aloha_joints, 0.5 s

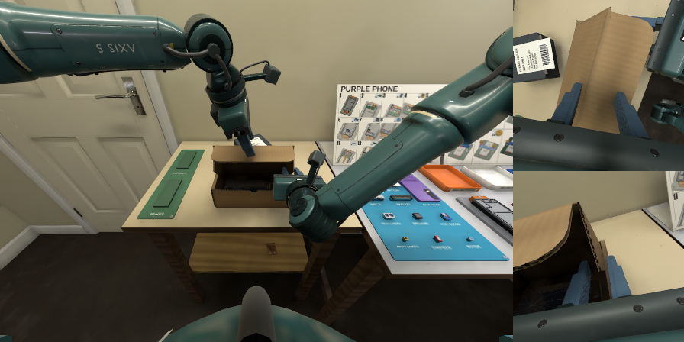R joints 122 15 -137 131 -157 86 140, 493 -96 103, 96 -1 -28, -2 -100 -3, 24. L joints 123 25 -102 96 -70 69 -19, 481 17 201, 27 -26 -93, -96 -6 -26, 46. Torso joints 260. Base. Head 0 38. Camera 116 0 401, 79 0 -61, 0 -100 0
[2.142, 0.435, -1.789, 1.682, -1.223, 1.210, -0.328, 0.42, 2.127, 0.262, -2.400, 2.292, -2.743, 1.502, 2.446, 0.22, 0.260, 0.000, 0.000, 0.000, 0.000, 0.662]

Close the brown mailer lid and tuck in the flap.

[2.143, 0.433, -1.787, 1.678, -1.220, 1.213, -0.329, 0.42, 2.276, 0.387, -2.285, 2.400, -2.428, 1.308, 2.295, 0.22, 0.259, 0.000, 0.000, 0.000, -0.001, 0.663]
